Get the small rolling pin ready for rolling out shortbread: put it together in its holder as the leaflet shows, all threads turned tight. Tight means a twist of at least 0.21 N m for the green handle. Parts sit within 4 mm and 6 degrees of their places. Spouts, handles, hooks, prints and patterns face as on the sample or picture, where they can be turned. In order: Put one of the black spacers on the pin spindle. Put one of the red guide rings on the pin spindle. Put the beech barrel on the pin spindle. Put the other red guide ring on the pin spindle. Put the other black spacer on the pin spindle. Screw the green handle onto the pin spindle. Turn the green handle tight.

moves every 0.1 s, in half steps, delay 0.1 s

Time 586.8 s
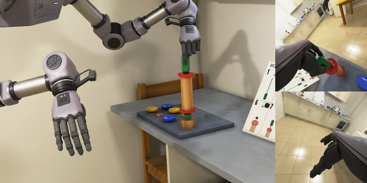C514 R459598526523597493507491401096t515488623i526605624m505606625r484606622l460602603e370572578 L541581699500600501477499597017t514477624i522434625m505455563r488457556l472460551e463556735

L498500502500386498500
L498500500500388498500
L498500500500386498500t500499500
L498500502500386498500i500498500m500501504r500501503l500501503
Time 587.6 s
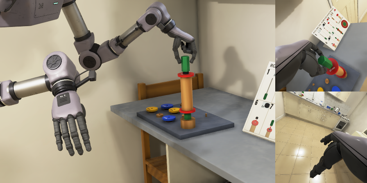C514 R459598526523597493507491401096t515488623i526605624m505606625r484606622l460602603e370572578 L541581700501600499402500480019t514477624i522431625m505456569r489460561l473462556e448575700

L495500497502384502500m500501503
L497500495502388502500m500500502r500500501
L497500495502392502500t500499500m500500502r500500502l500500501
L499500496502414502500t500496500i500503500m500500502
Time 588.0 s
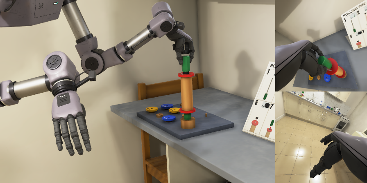C514 R459598526523597493507491401096t515488623i526605624m505606625r484606622l460602603e370572578 L540581700501600499449500414019t515477624i523430625m505457573r489460565l473462558e457572679

L499498496502436502500l500500501
L500500498500464502500t500496500i500503500
L500500500500492502500t500497500i500504500
L498500502500518502500t500501500
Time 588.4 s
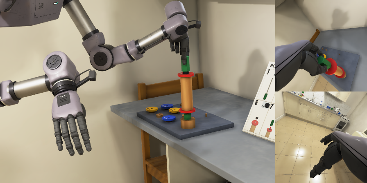C514 R459598526523597493507491401096t515488623i526605624m505606625r484606622l460602603e370572578 L540581699501600500486500401014t515474624i522433625m505457574r489460566l473462559e463569677

L500500500500540502500t500498500i500502500
L500502502500570502500t501492498i500506498m500500497r500500498l500500498
L500502502500594500500t501486497i499510497r500500497
L501500504500610500500m500500497l500500497
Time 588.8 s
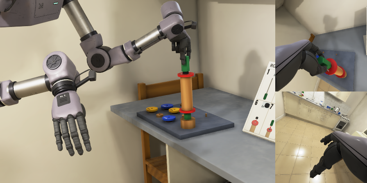C514 R459598526523597493507491401096t515488623i526605624m505606625r484606622l460602603e370572578 L540581699499600500451500413013t515474624i522434625m505457573r489460565l473462558e455572681

L502500502500614498500t501487497i499511497m500500497r500500497
L504500501500614498500m500500497r500500497l500500498
L502500502500616500500i499512496m500500497l500500498
L504500499498616500500m500500497r500500497l500500498
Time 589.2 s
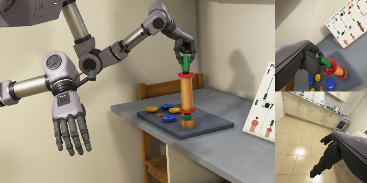C514 R459598526523597493507491401096t515488623i526605624m505606625r484606622l460602603e370572578 L541581700500600501401500487012t514473624i522434625m505457569r489460561l473462555e448574705

L502500498498614500500
L502500498498614500500i499511497m500500497r500499497l500499498
L502500498498616500500
L502500498496614503500m500500497r500499498l500499498
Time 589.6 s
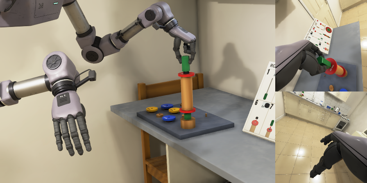C514 R459598527523597493507491401096t515488623i526605624m505606625r484606622l460602603e370572578 L541581699500600502424499565012t514473624i522435625m505456565r488459558l473462553e451562735

L502500498496612503500
L502500498498614500500
L500500498498608500500m500498499r500499499l500499499
L499500496498590502500
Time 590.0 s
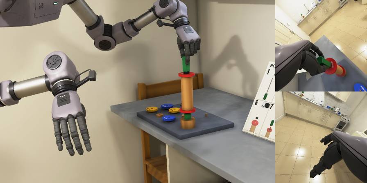C514 R459598526523597493507491401096t515488623i526605624m505606625r484606622l460602603e370572578 L541581699501600501484499599012t514473624i522435625m505456563r488459557l473461552e466556732

L500500498498566502500
L500500498500536502500
L500498500500514502500
hold
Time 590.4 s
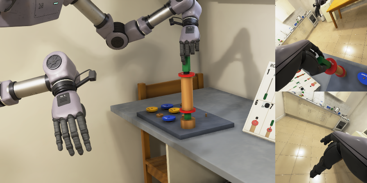C514 R459598526523597493507491401096t515488623i526605624m505606625r484606622l460602603e370572578 L541581698500600500524500597013t514473624i522435625m505455563r488458556l472460551e474555725

hold
L500500500t502491498i499509498r500499500
L500500500502496500500t501497499i500503499r500499500
L500500500502480500500t500501500i500499500r500501500
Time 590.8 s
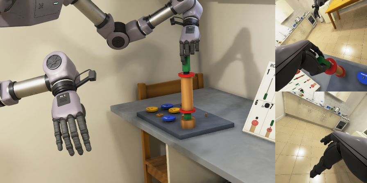C514 R459598526523597493507491401096t515488623i526605624m505606625r484606622l460602603e370572578 L541581698500600500522500598014t514474624i522434625m505455563r488457556l472460551e474555725

L500500502500460498500r500501500
L501500504500430498500t500501500i500499500
L501500504500406500500t500501500i500499500
L498502502500392500500t500502500i500498500
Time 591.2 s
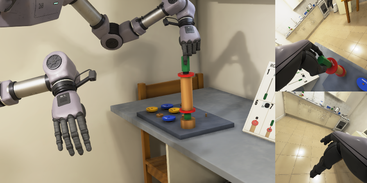C514 R459598526523597493507491401096t515488623i526605624m505606625r484606622l460602603e370572578 L542581699500600501477499597016t514475624i522432625m505455563r488458556l472460551e463556735

L498502502500388498500i500498500
L498500502500388498500
L498500500500386498500t500501500m500501502r500500502l500501502
L498500500500384498500t501501500m500502506r500501505l500501504
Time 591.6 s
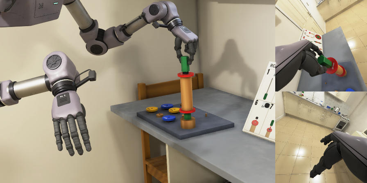C514 R459598527523597493507491401096t515488623i526605624m505606625r484606622l460602603e370572578 L541581700499600500413499549018t514476624i522430625m505455563r488458556l472461551e449565731

L496500501500386498500m500502507r500501506l501502505
L496500501502386498500m500501507r500501506l500501505
L494500501502384500500r500501504
L495500497502386502500
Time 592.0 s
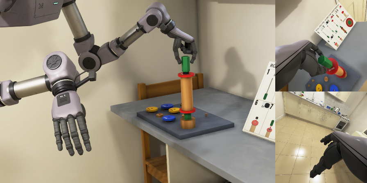C514 R459598526523597493507491401096t515488623i526605624m505606625r484606622l460602603e370572579 L540581700501600499409500459018t515477624i522430626m505457572r489460564l473462558e448575699

L495500497502384502500m500500502r500500501l500500501
L497500495502388502500r500500501
L497500496502392502500t500499500i500501500m500500502r500500502l500500502
L499500496502412502500t500496500i499505500l500500501
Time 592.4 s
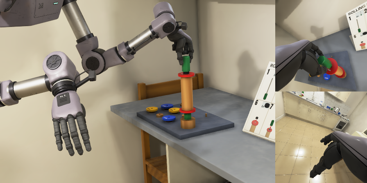C514 R459598526523597493507491401096t515488623i526605624m505606625r484606622l460602603e370572578 L540581700501600499464500407018t515477624i522431626m505457574r489460566l473462559e457572679

L499500496502434502500
L500500498500464502500t500496500i499505500
L500500500500492502500t501499500i500502500
L500500502500518502500t501494499i499506498m500500499r500500499l500500499
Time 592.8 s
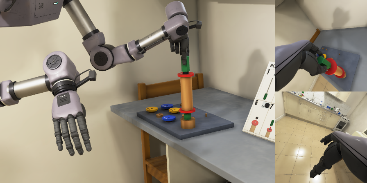C514 R459598526523597493507491401096t515488623i526605624m505606625r484606622l460602603e370572578 L540581699500600500484500401014t515475624i522435626m505457574r489460566l473462559e463569677

L500500500500540502500t501489497i499510496m500500497r500500497l500500497
L500500502500570500500t501487497i499511496
L501500504500594500500t501487497i499512497m500500497r500500497l500500498
L501500504500610500500i499512497m500500497r500500497l500500498
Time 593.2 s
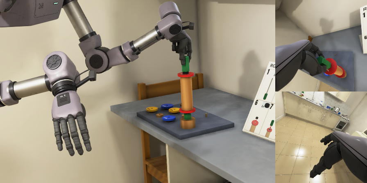C514 R459598526523597493507491401096t515488623i526605624m505606625r484606622l460602603e370572578 L540581700499600500434500425012t514473624i522436625m505457571r489460563l473462556e455573681

L502500502500614500500m500500497l500500498
L504500501500614498500m500500497r500500497l500500498
L504500501500616498500
L502500500498616500500m500500497r500499497l500499498
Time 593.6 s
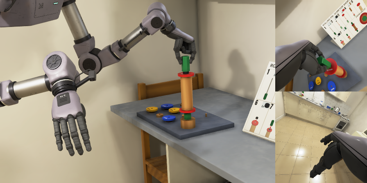C514 R459598526523597493507491401096t515488623i526605624m505606625r484606622l460602603e370572578 L541581700500600501401500487012t514473624i522436625m505457567r489460559l473462554e448574705

L502500498498616502500
L502500498498616500500m500500497r500499498l500499498
L502500498498614500500
L500500500498616502500
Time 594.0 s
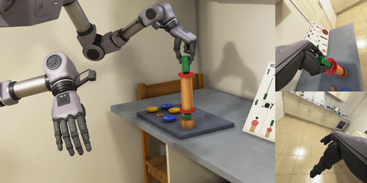C514 R459598527523597493507491401096t515488623i526605624m505606625r484606622l460602603e370572578 L541581699500600502424499565012t514474624i522436625m505457564r488459557l473461552e451562734

L502500500496612503500m500499499r500499499l500499499
L502500498496610501500
L502500498498606500500
L499500496498588502500
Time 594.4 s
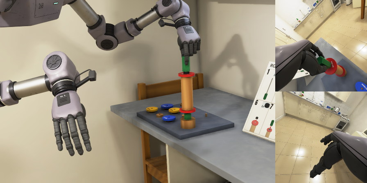C514 R459598526523597493507491401096t515488623i526605624m505606625r484606622l460602603e370572578 L541581699501600501493500600013t514473624i522436625m505456563r488458556l472460551e466556732

L499500496500566502500
L500500498500538502500
hold
hold
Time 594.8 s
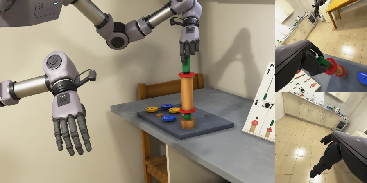C514 R459598526523597493507491401096t515488623i526605624m505606625r484606622l460602603e370572578 L541581698500600500524500597013t514473624i522436625m505456563r488458556l472460551e474555725

L500500500500500500500
Lt502490498i499509498m500499500
Lt501497499i500503499m500499500
L500500502502496500500t500501500i500499500m500501500
L500500502502480500500m500501500
L500500502500460500500t500501500
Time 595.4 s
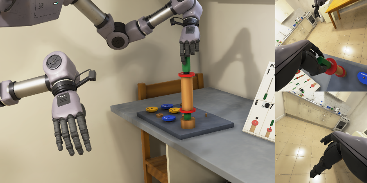C514 R459598526523597493507491401096t515488623i526605624m505606625r484606622l460602603e370572578 L541581698500600500521500598015t514475624i522434626m505456563r488458556l472460551e473555726

L498500502500430500500t500501500i500499500
L499500504500406500500t500503500i500497500
L499502504500392498500t500503500i500497500
L500500502500388498500i500498500
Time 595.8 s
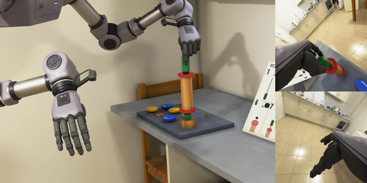C514 R459598527523597493507491401096t515488623i526605624m505606625r484606622l460602603e370572578 L541581699499600501458499591019t514478624i522432626m505456563r488458556l472460551e459557737

L498500500500386498500m500500501
L498500500500386498500t500499500i500499500m500500504r500501504l500501503
L496500501500388498500t501499500m500500506r500502506l501502505
L496500501500386498500m500500506r500502507l501502506
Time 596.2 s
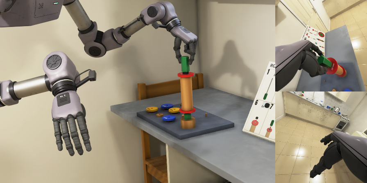C514 R459598526523597493507491401096t515488623i526605624m505606625r484606622l460602603e370572578 L541581700499600500405500530019t514478624i522430626m505456567r488459560l473461554e448568725

L496500501502386498500m500500506r500501505l500501505
L496500501502384500500r500500503
L496500499502386502500m500500503r500500502
L495500497502384502500
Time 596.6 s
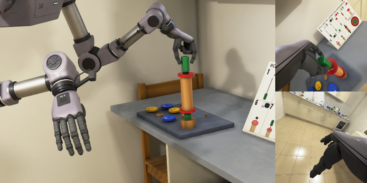C514 R459598526523597493507491401096t515488623i526605624m505606625r484606622l460602603e370572579 L540581700501600499413500450019t515478624i523430626m505456573r489460565l473462559e449575692

L497500495502388502500
L499500494502392502500t500499500i500502500m500500501r500500501l500500501
L499500496502410502500t500495500i499506500
L499500496502434502500
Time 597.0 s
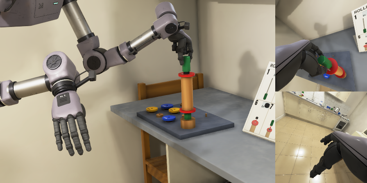C514 R459598526523597493507491401096t515488623i526605624m505606625r484606622l460602603e370572578 L540581700501600500464500407018t515477624i522431626m505456574r489460566l473462559e460570678

L498500498500464502500t500495500
L500500498500492502500t501498500i500503499
L500500500500518502500t501494499i499508498m500500498r500500499l500500499
L500500502500540502500t502489497i499512496m500500497r500500497l500500497
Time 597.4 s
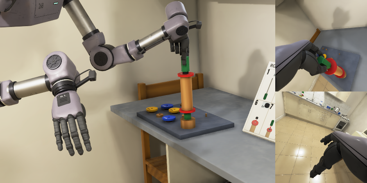C514 R459598526523597493507491401096t515488623i526605624m505606625r484606622l460602603e370572578 L540581699500600500480500402014t515474625i522435626m505456574r489460566l473462559e462569677

L501500504500570500500t501487497i499513496m500500497
L501500504500594500500t501486497i499514496m500500497r500500497
L500500502500606500500i499513496m500500497r500500497l500500498
L502500502500612500500m500500497l500500498
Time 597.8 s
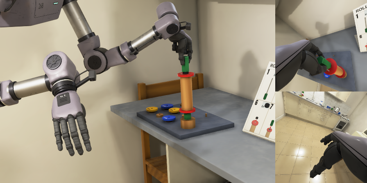C514 R459598526523597493507491401096t515488623i526605624m505606625r484606622l460602603e370572578 L540581700500600500434500424012t514474624i522436626m505456570r489460563l473462557e452574685

L504500501500616500500m500500497r500500497l500500498
L504500501500616500500t502487497m500500497l500500498
L502500500498614500500i499512496m500500497r500499497l500499498
L502500498498614500500
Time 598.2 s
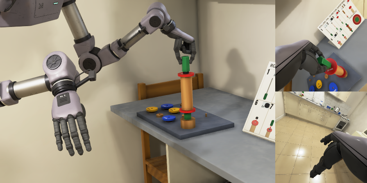C514 R459598526523597493507491401096t515488623i526605624m505606625r484606622l460602603e370572578 L541581700500600502400500507012t514474624i522436626m505456566r489460559l473462554e448573713

L502500498498616500500t502488497m500500497r500499498l500499498
L502502498496616501500m500499498r500499498
L502500500496612503500l500499498
L502500500498612502500t502486496m500499499r500499499
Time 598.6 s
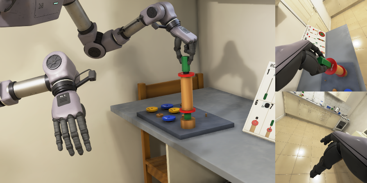C514 R459598527523597493507491401096t515488623i526605624m505606625r484606622l460602603e370572578 L541581699500600502431499573013t514474624i522437625m505456563r488458556l473461552e454559737

L502500498498610500500i499512496l500499499
L500500498496606501500r500499500
L499500496498588502500
L499498496500568502500
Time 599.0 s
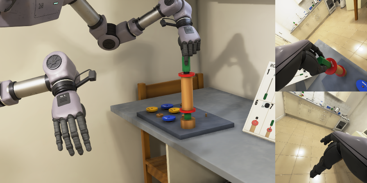C514 R459598526523597493507491401096t515488623i526605624m505606625r484606622l460602603e370572578 L541581699501600500508500600013t514474624i522436625m505455562r488457556l472460551e470556729

L500500498500538502500
hold
hold
hold
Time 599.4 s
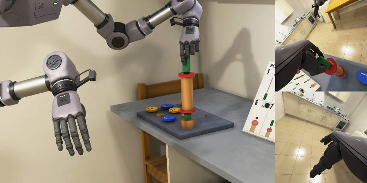C514 R459598526523597493507491401096t515488623i526605624m505606625r484606622l460602603e370572578 L541581698500600500524500597013t514474624i522436625m505455562r488457556l472460551e474555725

Lt502490498i499510497
L500500500500496500500t501497499i500503499
L500500500500480500500t500501500i500499500
L500500502500460500500
L501500504500430500500t500501500i500499500
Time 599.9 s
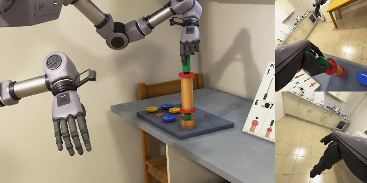C514 R459598526523597493507491401096t515488623i526605624m505606625r484606622l460602603e370572578 L541581699500600500510500600015t514475624i522435626m505455562r488457556l472460551e471555728

L501500504500406500500
L499500504500392498500t500503500i500497500
L498500502500388498500t500503500i500497500
L496500501500388498500t501502500m500500501r500500501l500500501
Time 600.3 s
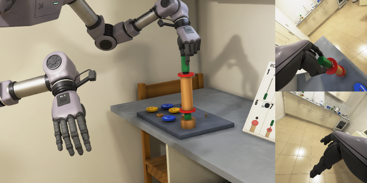C514 R459598526523597493507491401096t515488623i526605624m505606625r484606622l460602603e370572578 L542581699499600501449499586019t514477624i522433626m505455562r488457556l472460551e455559737

L498500500500386498500t501500500i500498500m500501504r500502504l500501503
L498500500500388498500t501499500m500501506r500502506l501502505
L496500501502384498500m500500506r500502506l501502506
L494502501502384500500m500500506r500501505
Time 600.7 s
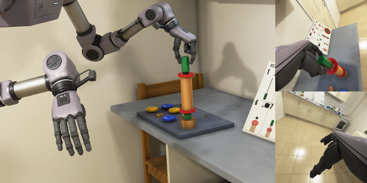C514 R459598526523597493507491401096t515488623i526605624m505606625r484606622l460602603e370572578 L541581700500600499400501510020t515478624i523430626m505456568r489459562l473462556e447572716

L496502499502386502500m500501505l500500503
L496500499502384502500r500500502
L495500497502386502500m500500502l500500501
L497500496502388502500r500500501l500500501
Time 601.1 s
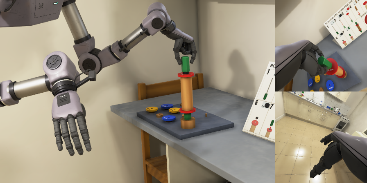C514 R459598526523597493507491401096t515488623i526605624m505606625r484606622l460602603e370572578 L540581700501600499425500433019t515478624i523430626m505457573r489460565l473462559e451574686

L499500494502392502500t500498500i500502500m500500501r500500501
L499500494502410502500t501500500i499506500
L499500496502434502500
L498500498500464502500t500499500i500502500
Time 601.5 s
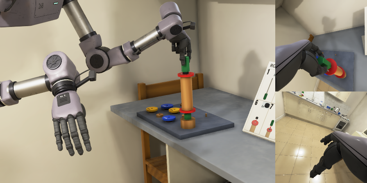C514 R459598526523597493507491401096t515488623i526605624m505606625r484606622l460602603e370572578 L540581699501600500476500403017t515477624i522434626m505457574r489460566l473462559e462569677

L500500500500490502500t500492499i500505498m500500499r500500499l500500499
L500500500500518502500t500499500i500502500m500499500r500500501l500501500
L500500500500542502500i500501500
L500500502500570500500t500496499i499505499r500500499
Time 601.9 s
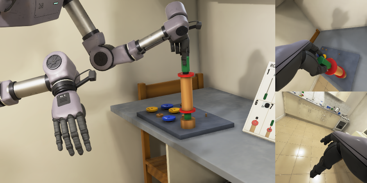C514 R459598526523597493507491401096t515488623i526605624m505606625r484606622l460602603e370572578 L540581699500600500472500404016t515476624i522435626m505456574r489460566l473463559e460570677

L501500504500594500500t500489498i499510497m500500497r500500497l500500498
L501500504500608500500t501486497i499512496
L502500502500612500500t501487497m500500497r500500497l500500497
L504500501500614498500t501487497i499513496m500500497r500500497
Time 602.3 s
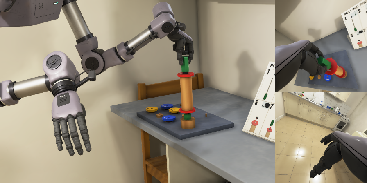C514 R459598526523597493507491401096t515488623i526605624m505606625r484606622l460602603e370572578 L540581700499600500421500439014t515475624i522437625m505456571r489460564l473463557e450575690

L504500501500616498500m500500497l500500498
L502500500498614500500t502487497m500500497r500500497l500500498
L502500500498614502500m500500497l500500498
L502500500498614500500m500500497r500499497l500499498
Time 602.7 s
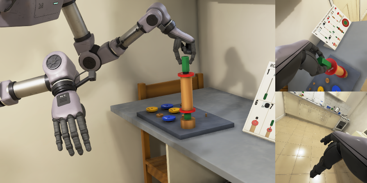C514 R459598526523597493507491401096t515488623i526605624m505606625r484606622l460602603e370572578 L541581700500600502404499528013t515475624i522437625m505456567r489460559l473463554e448569722

L502500498498614500500
L502500498498616502500m500500497r500499498l500499498
L502500498496612503500
L502500500496610503500
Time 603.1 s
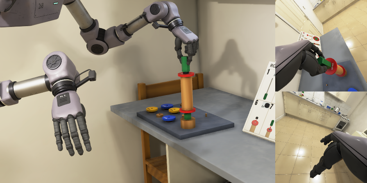C514 R459598526523597493507491401096t515488623i526605624m505606625r484606622l460602603e370572578 L541581699500600501455499589014t515475624i522437625m505456564r488458557l473462552e458558737

L502500500498608500500m500499499r500499499l500499499
L502500498498590500500
L500500498500566502500
L498500498500536502500
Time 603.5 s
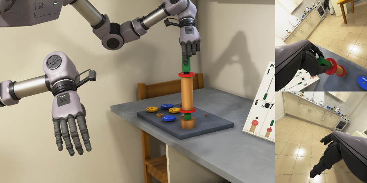C514 R459598526523597493507491401096t515488623i526605624m505606625r484606622l460602603e370572578 L542581699501600500514500599014t515475624i522437625m505455563r488458556l472461551e472555727

hold
hold
hold
Lt502490498i499509497l500499500
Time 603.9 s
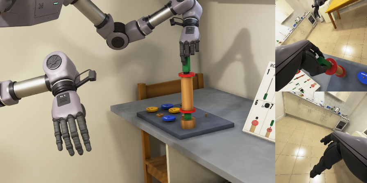C514 R459598526523597493507491401096t515488623i526605624m505606625r484606622l460602603e370572578 L541581698500600500524500597014t515475624i522437625m505455563r488458556l472461551e474555725

L500500500500496500500t501497499i500503499
L502500502500480500500t500501500i500499500l500501500
L500500502502460500500l500501500
L499500504502432500500t500501500i500499500
